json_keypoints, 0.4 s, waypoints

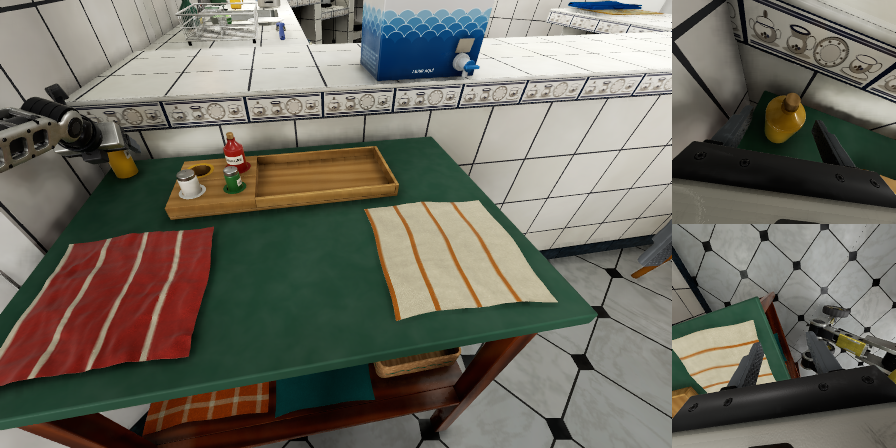R 380 -271 922, 0 0 -100, -94 -34 0, 60. L 586 684 828, 63 43 -64, 57 -82 0, 83. Base. Head 15 42. Camera 121 22 1157, 72 19 -67, 26 -97 0
{"right": {"points": [379.8, -270.7, 1041.6, 417.1, -256.8, 921.5, 342.0, -284.2, 921.7]}, "left": {"points": [510.5, 631.8, 905.4, 615.4, 641.3, 828.2, 557.3, 726.1, 828.0]}, "base": [0.0, 0.0, 0.000], "head": [0.260, 0.734]}

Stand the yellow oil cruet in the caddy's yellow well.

{"right": {"points": [379.8, -270.8, 1041.6, 416.9, -257.0, 921.5, 341.9, -284.4, 921.7]}, "left": {"points": [523.2, 640.2, 894.1, 616.6, 665.6, 816.1, 579.8, 718.9, 816.3]}, "head": [0.257, 0.734]}
